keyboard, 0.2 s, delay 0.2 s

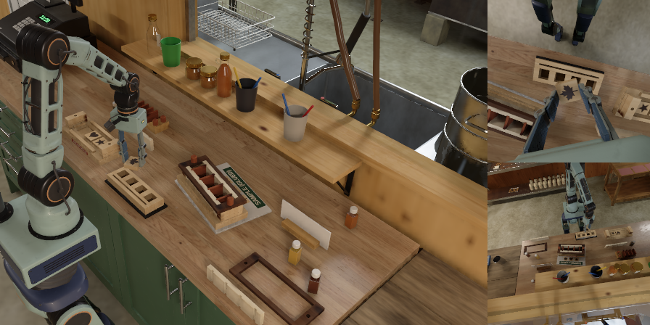R -320 1045 1353, 1 100 -1, -95 1 32, 48. Base. Camera 2103, 3 61 79, 100 -4 0

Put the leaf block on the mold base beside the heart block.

> a34 w44 q10 x11
